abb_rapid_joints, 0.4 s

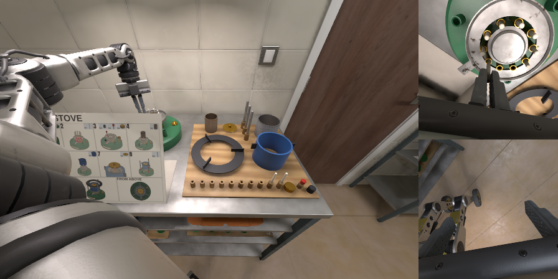R joints 138 103 -115 134 -81 113 -145, 250 -379 214, 0 0 -100, 0 -100 0, 110. L joints 111 74 -113 58 -78 97 44, 400 578 178, -8 -13 -99, 87 -50 0, 6. Torso joints 458. Base. Head 33 41. Camera 111 46 479, 63 41 -66, 54 -84 0
T_ROB_R: MoveAbsJ [138.4,103.2,-115.3,134.4,-81.3,112.7,-144.6], vmax, fine, tool0;
T_ROB_R: g_MoveTo 110.0;
T_ROB_L: MoveAbsJ [110.6,73.8,-112.9,57.9,-77.6,97.1,43.6], vmax, fine, tool0;
T_ROB_L: g_MoveTo 6.0;
Set_torso [457.7];
Set_base [0.0,0.0,0.0];
Set_head [33.0,41.1];

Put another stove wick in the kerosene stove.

T_ROB_L: MoveAbsJ [105.6,74.3,-113.4,58.6,-76.1,91.7,43.2], vmax, fine, tool0;
T_ROB_L: g_MoveTo 5.8;
